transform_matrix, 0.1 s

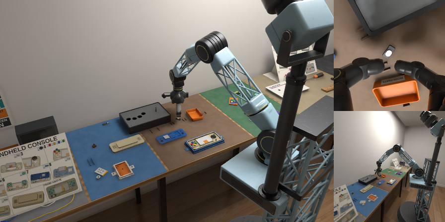R 761 -40 48, -1 0 -100, 76 -65 0, 16, tips 0 -20 158, 30 124 157, 0 19 160, -30 124 157. Base. Camera -438 1036 1115, 65 -53 -55, -65 -76 -3
matrix: 0.647 0.763 -0.006 0.761 0.763 -0.647 -0.004 -0.040 -0.007 -0.002 -1.000 0.048; gripper: 0.016; thumb: 0.000 -0.020 0.158; index: 0.030 0.124 0.157; middle: 0.000 0.019 0.160; ring: -0.030 0.124 0.157
base: 0.000 0.000 0.000

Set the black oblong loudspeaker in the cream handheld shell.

matrix: 0.645 0.764 -0.001 0.760 0.764 -0.645 -0.010 -0.039 -0.008 0.006 -1.000 0.041; thumb: 0.000 -0.021 0.158; index: 0.030 0.125 0.157
